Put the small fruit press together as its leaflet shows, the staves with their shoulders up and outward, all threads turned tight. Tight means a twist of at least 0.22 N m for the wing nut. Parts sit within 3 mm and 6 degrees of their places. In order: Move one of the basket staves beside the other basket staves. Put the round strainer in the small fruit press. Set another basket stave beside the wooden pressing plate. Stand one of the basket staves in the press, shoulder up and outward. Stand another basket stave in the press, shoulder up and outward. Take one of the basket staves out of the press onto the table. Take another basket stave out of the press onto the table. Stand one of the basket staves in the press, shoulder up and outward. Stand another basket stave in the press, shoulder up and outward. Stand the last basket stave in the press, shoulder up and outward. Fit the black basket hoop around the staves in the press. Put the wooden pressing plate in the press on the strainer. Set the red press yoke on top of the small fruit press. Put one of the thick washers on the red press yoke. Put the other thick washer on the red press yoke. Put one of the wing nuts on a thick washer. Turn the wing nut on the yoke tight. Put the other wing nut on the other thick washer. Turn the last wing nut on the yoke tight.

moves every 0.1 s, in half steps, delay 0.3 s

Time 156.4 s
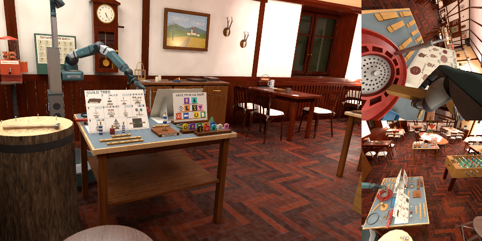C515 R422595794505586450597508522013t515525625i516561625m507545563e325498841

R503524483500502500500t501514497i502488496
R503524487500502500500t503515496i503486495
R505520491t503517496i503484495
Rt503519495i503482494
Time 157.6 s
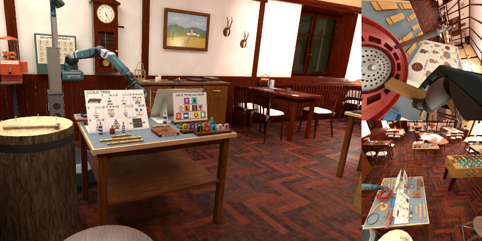C515 R425601789504586449598507520012t513525625i516561625m507545563e326507838

R491500518494496492500
R484500521494498487500
R482504518493498486500
R486506512494500487500
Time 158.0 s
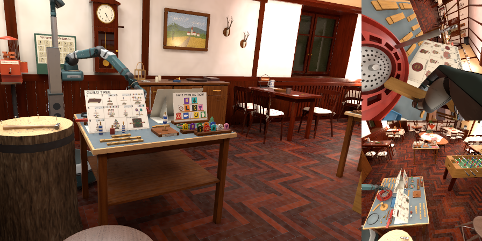C515 R424602790506585448598506521012t513526625i516561625m507545563e326504839

R490506507496500491500t502512498
R494502505497500495500
R497502504
hold
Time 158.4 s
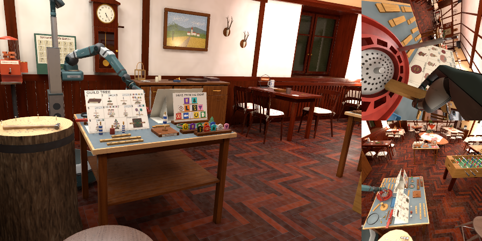C515 R421603794515582445598497522012t513526625i516561625m507545563e325500840

hold
hold
R496472500
R491442500
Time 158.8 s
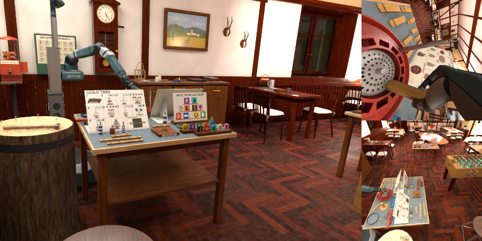C515 R421603794516581444598496522012t513526625i516561625m507545563e325500840

R480416501500502500500t502513497i502487495
R472404503t502512497i501489496
R468398503500502500500t502513497i502487496
R465396502500502500500t502516496i502486495
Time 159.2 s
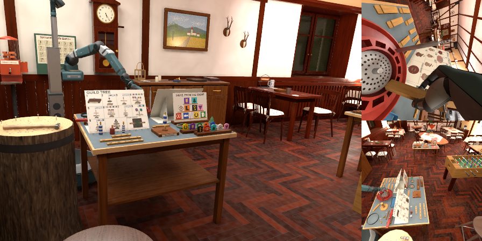C515 R419595794516581444598496522012t513526625i516561625m507545563e322491842

R461396502500502500500t502518496i502484494
R455400504499502498500t503519495i503482493
R440410510496502497500t503521494i503480492
R424426513493502495500t503523494i504479492
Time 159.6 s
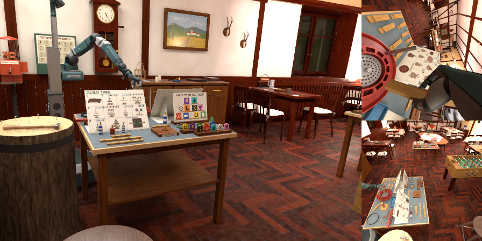C515 R412573795516581443598495520012t513526625i516561625m507545563e311474845

R410462520489500487500
R401498525486500485500i503480492
R398528524482500482500
R404548514480500481500
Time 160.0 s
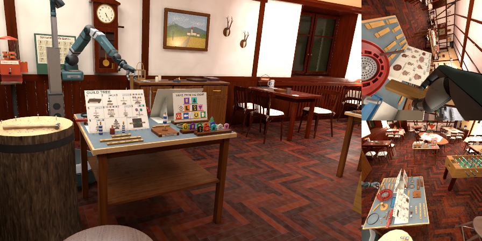C515 R399556797519578440598491520012t513526625i517560625m507545563e297459851

R430570494478502482500
R462584477480504483500
R484576477485502487500
R492556488489500492500
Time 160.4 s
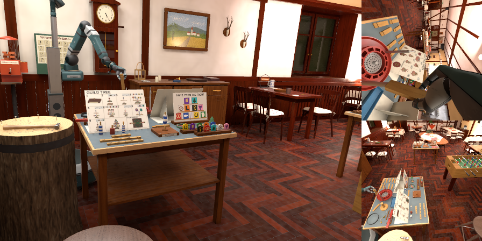C515 R379562801529566430596480522012t512526625i515560625m507545563e294458850

R495528498t504517496i503485495
R497510499497500499500t504512498i502491497
Ri502490497
Rt502512497
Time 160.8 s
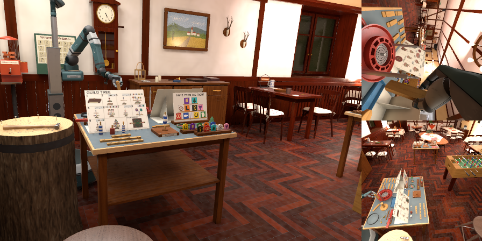C515 R375576798534556424594474523012t512526625i515560625m507545563e304468843

B500500501
B500500511
B500500528
R501498502 B500500545
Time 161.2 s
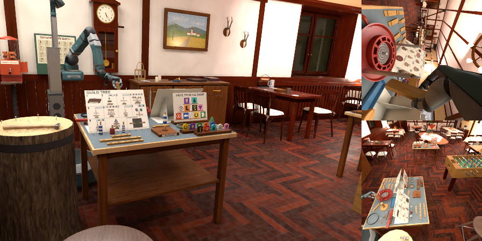C515 R375576797534555424594474523013t514525625i516561625m507545563e304468843

R502498504 B500500555
B500500558
B500500553
B500500541
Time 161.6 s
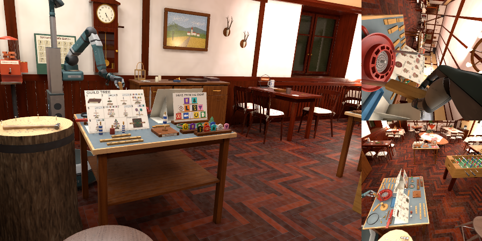C515 R381576811541555427591474532013t513525625i516561625m507545563e306468851

B500500522
R499500498 B505500506
B518500499
B533500499
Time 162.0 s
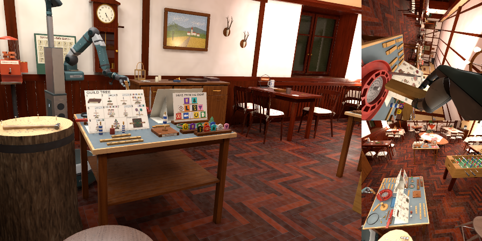C515 R388576832551555434586474544013t514525625i516561625m507545563e308468860

R504502504500500500500 B542500500
B540500500
B529500500
B513500498
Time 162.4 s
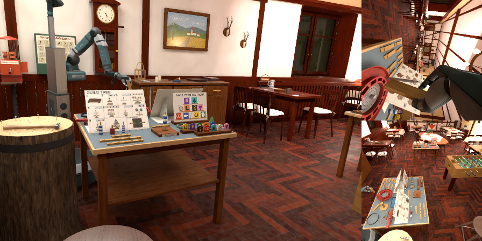C515 R395576838551555434586474545013t513525625i516561625m507545563e316468868

R496498497 B502500488
B499500471
B499500454
R503502501 B500500443
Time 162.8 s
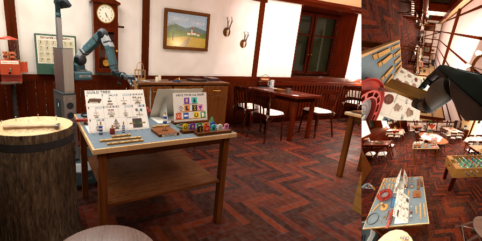C515 R402576845551555434586474544013t514525625i516561625m507545563e322468872

R499500498 B500500440
B500500444
B500500455
B500500472
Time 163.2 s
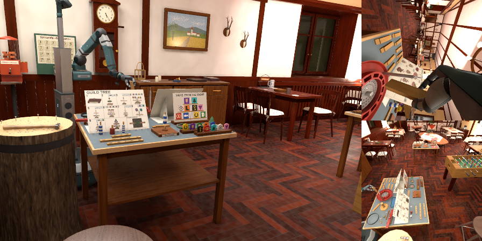C515 R396576823541555427591474531013t513525625i516561625m507545563e320468861

R501500502
R501500502
hold
hold
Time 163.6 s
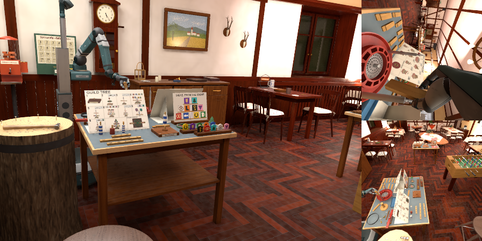C515 R388576807532555423594474521013t513525625i516561625m507545563e318468855

hold
R500476500
R507454496
R530452483501500502500
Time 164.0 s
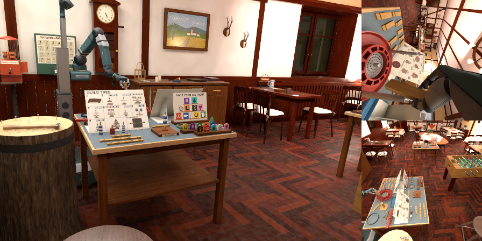C515 R389576808532555423594474521013t513525625i516561625m507545563e318468855

R553468467
R569502459501500502500t501513498i502487496
R573532457t501515497i502486495
R568548462t501517496i502484494
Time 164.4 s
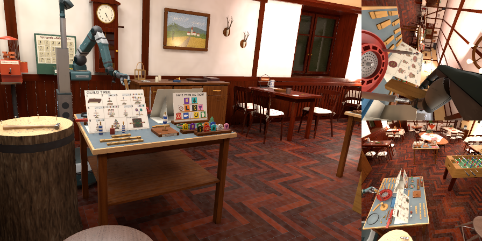C515 R393568805532556423594474521013t513525625i516561625m507545563e315465857

R560554468501500502500t502520495i502482493
R545554478t503522494i503481492
R530552485t503523493i503479491
R521554492
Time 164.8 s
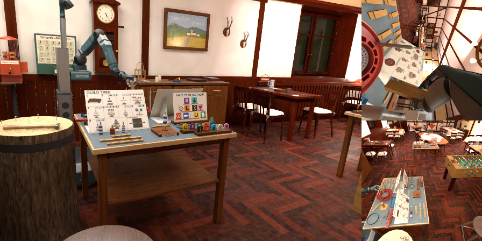C515 R408575797532556424595475521012t513525625i516561625m507545563e324476852

R513554496i504480492
R508544498t503520495i503483494
R503532501t502514497i502489496
R501518502t502512498i501491497
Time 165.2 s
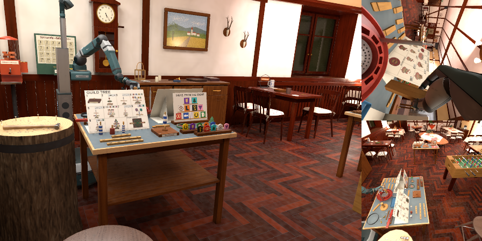C515 R414586793531557424595476521012t512526625i515560625m507545563e330487848

R501510502i502489497
R500504500
R498502501
hold
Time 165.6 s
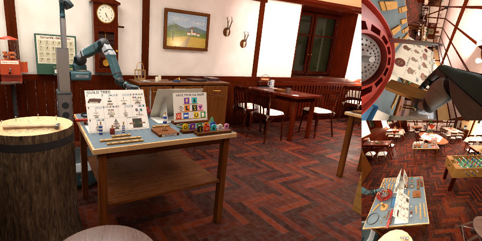C515 R415593793532557424595476521012t512525625i516561625m507545563e332491847

hold
hold
R502510504
R503522505498498501500
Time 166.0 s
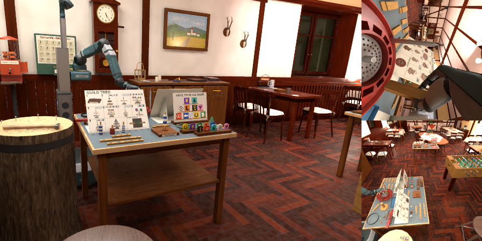C515 R415593793532557424595476521012t512525625i516561625m507545563e332491847

R504526507
R503522505
R505518502
R508514498
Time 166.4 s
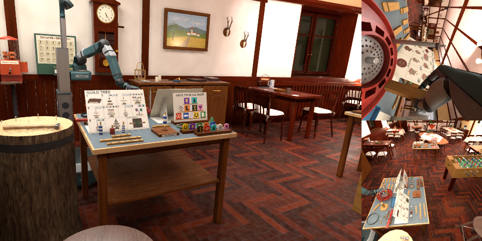C515 R415596794532556424595476522012t512525625i516561625m507545563e334494847

R505508497
hold
R495502498t504512497i501489496
R490502498
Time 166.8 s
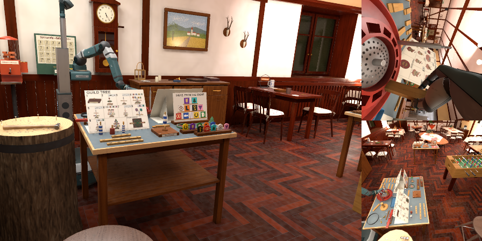C515 R416600794532556424594476522012t512525625i516561626m507545563e335497846

R493502499
R497504499
R500506500
R503506501503500501500
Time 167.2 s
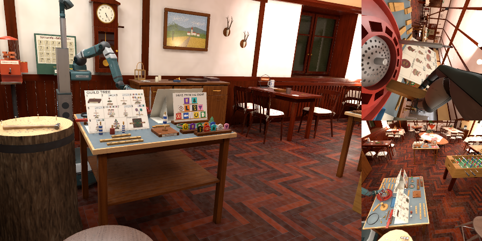C515 R415600794532556424595476522013t514525625i516561625m507545563e334497846

R507506501506500508500
R513506503509498513500
R514506502510498515500
R513506503506498513500t502513498i502487496
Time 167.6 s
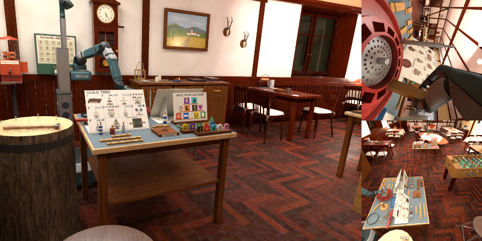C515 R415601794531558424595477521012t513526625i516561625m507545563e335497846

R508504503504498509500t502512498i502488496
hold
R503498501
R503500501
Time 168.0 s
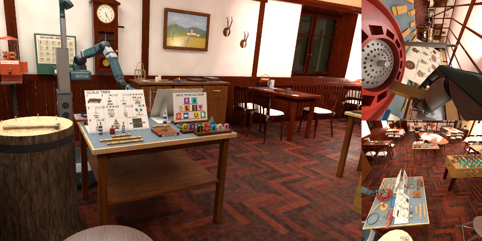C515 R417603794526564428597485522012t513526625i516561625m507545563e335496847

hold
hold
R505500502505500506500
R507500501509500513500
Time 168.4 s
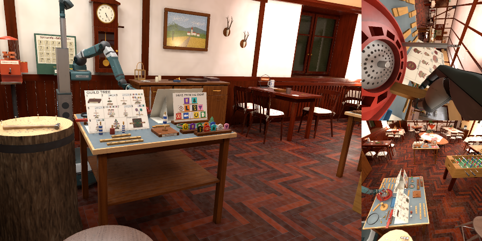C515 R418603794525565428597486522012t513526625i516561625m507545563e335496847

R507498501508498516500
R507498501507498514500t501509498i501491497
R505500502t500503499i500497499
Rt499499500i500501500
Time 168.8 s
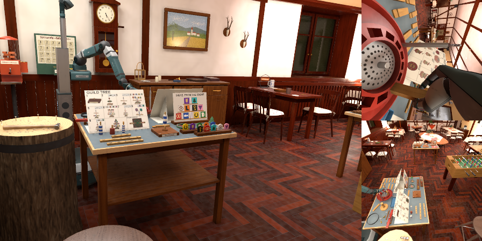C515 R418603794521569431597492521012t513526625i516561625m507545563e334495847

Rt499497500i500503500
Rt500495500i500505500
Rt501495499i500508500m500499505
Rt502499499m500499504
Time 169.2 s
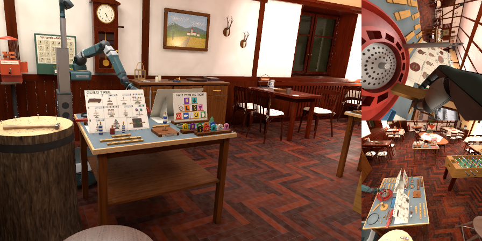C515 R419603794518572432598496522015t513524625i515563625m507545563e334495847

Rt502502499i500504500m500500506
Rm500500506
Rt501502500m500500506
Rm499500505
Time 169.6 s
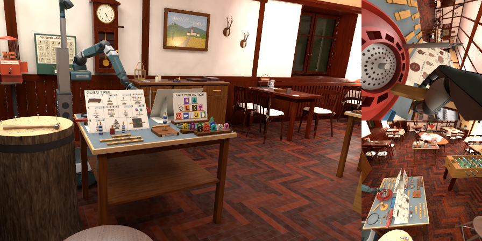C515 R419603794518572432598496522022t514520624i515570625m507544567e334495847

hold
hold
R500472500m500500501
R499444498
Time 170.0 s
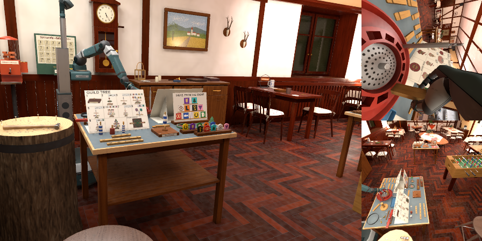C515 R419603794518572432598496522020t515523624i515571625m506544573e334495847

R496430497501500502500
R491430500499498507500
R466428508496490524500
R436428518495482540500
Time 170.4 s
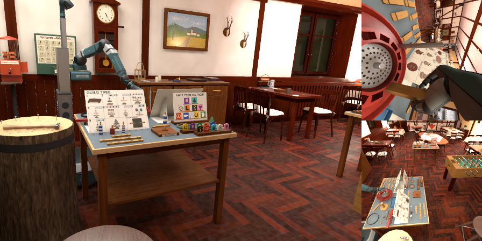C515 R419595794518571432598496522019t515523624i515571625m506544574e331488849

R413426527496476551500
R406430531496470555500
R404438532500466558500
R401454529504464558500
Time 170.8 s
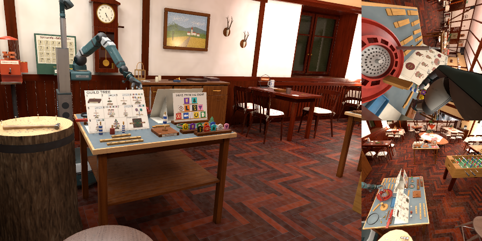C515 R409580797510572431594517531019t515523624i515571625m506544574e321472854

R399486525508462556500
R400522523511460555500
R402556519515460553500
R406576517519460548500
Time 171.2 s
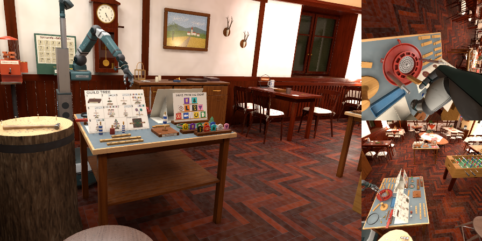C515 R388568803498573431569551552019t515523624i515571625m506544574e311461859

R410586520522460545500
R410588522525460541500
R411588524529462537500
R415588526533462535500
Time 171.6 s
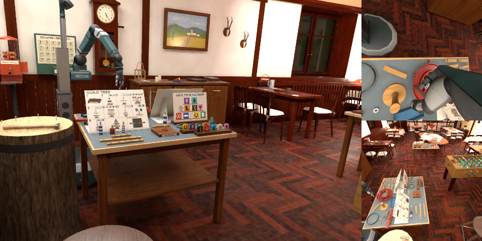C515 R367581808491577437528563573019t515523624i515571625m506544574e313464854

R416588528536462533500
R419588531541464529500
R420586533544466525500
R424584535545468523500
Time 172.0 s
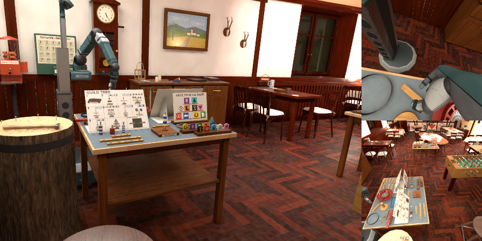C515 R348600813485586452488547587019t515523624i515571625m506544574e319475846

R434574533542474517500
R449560527535480512500
R471534514521490505500
hold
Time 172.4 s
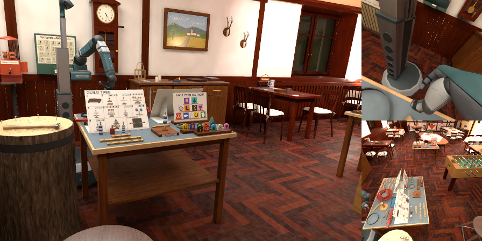C515 R331619821478595476460513591019t515523624i515571625m506544574e324491836

R499500503500500500500
hold
hold
R502500499 B502500500
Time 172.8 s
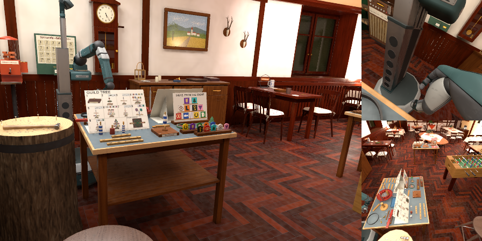C515 R325625824475596487453500588019t515523624i515571625m506544574e325496833

B507500500
B516500500
B525500500
B534500500
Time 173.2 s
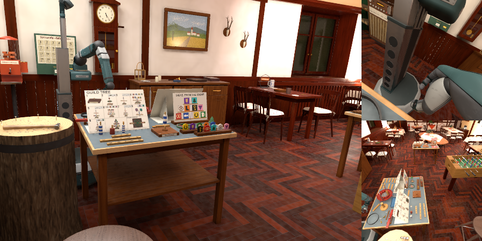C515 R326625824475596487453500588019t515523624i515571625m506544574e326496834

B541500499
B548500499
B555500500
B561500500
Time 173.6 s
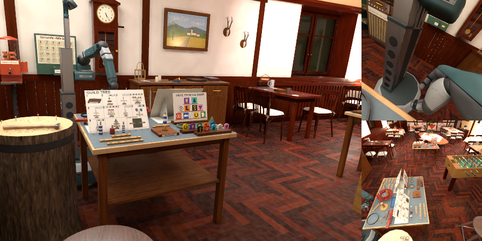C515 R336625829475596487453500588019t515523624i515571625m506544574e339496840

B564500500
B567500500
B570500500
B571500500
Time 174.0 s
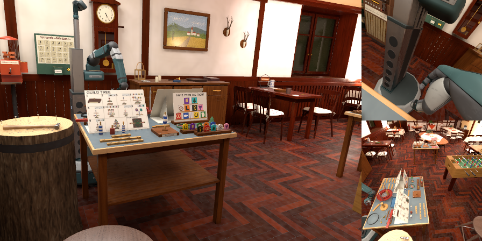C515 R358625841475596487453500588019t515523624i515571625m506544574e361496852

B571500500
B569500500
B566500500
B562500500
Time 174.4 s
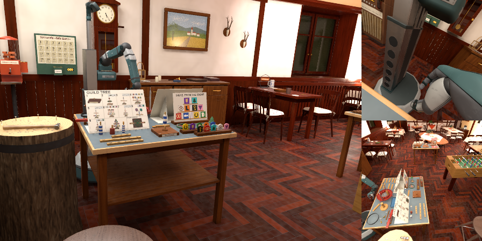C515 R385625854475596487453500588019t515523624i515571625m506544574e388496866

B557500499
B551500499
B545500500
B537500500
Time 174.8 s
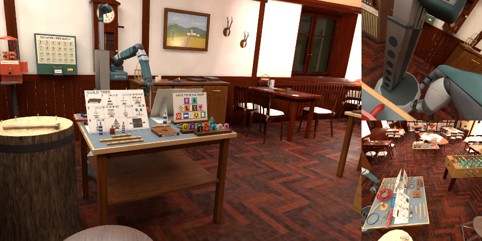C515 R410625867475596487453500588019t515523624i515571625m506544574e412496878

B528500500
B520500500
B511500500
hold
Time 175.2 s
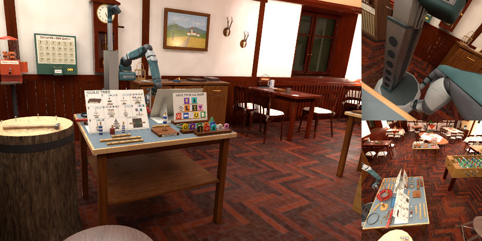C515 R426625876475596487453500588019t515523624i515571625m506544574e427496886

hold
hold
hold
hold
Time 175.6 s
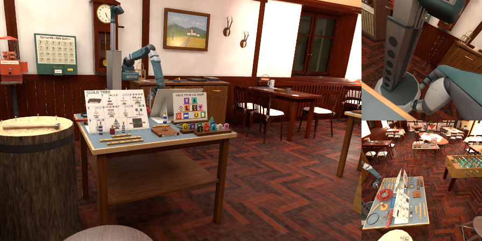C515 R429625877475596487453500589019t515523624i515571625m506544574e429496887

hold
R516500488
R533500477499502503500
R546500471497502504500
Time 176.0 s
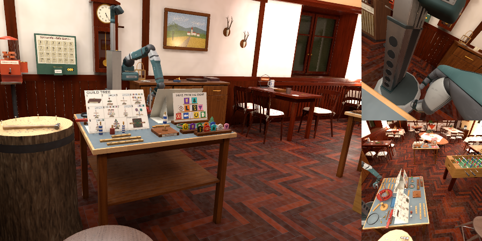C515 R429625877475596487453500589019t515523624i515571625m506544574e429496887

R551500468497502504500
R540500473
R527500482
R517500489500500500500
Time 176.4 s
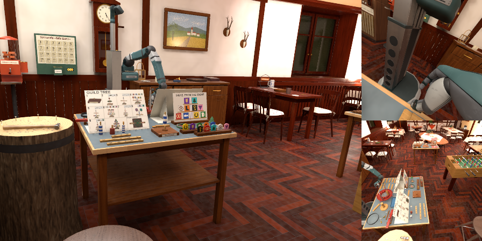C515 R437625872473595486454500589019t515523624i515571625m506544574e432502887

R511500495
hold
R502500499
hold
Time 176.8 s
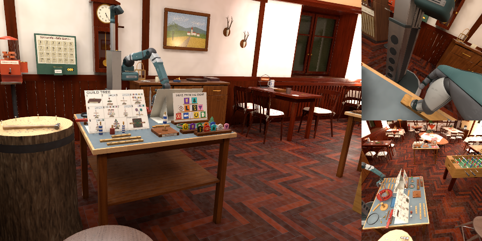C515 R442625869472595486455500589019t515523624i515571625m506544574e433505887

hold
R501518497
R499536494500502500500
R498542492
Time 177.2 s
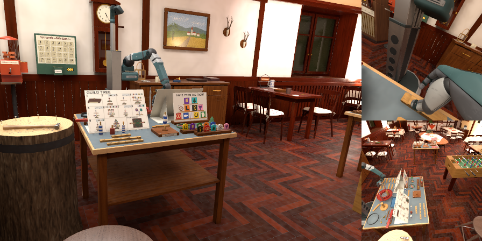C515 R443625869472595486454500589019t515523624i515571625m506544574e433505887

R499536494500502500500
R500522496
hold
Rt500504500i500496500
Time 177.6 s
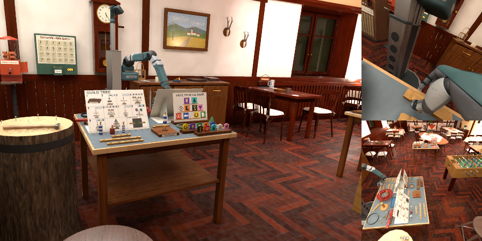C515 R443632867471595486455500589019t515523624i515571625m506544574e434513885

hold
Ri500496500
Rt500504500i500495500
Rt499504500
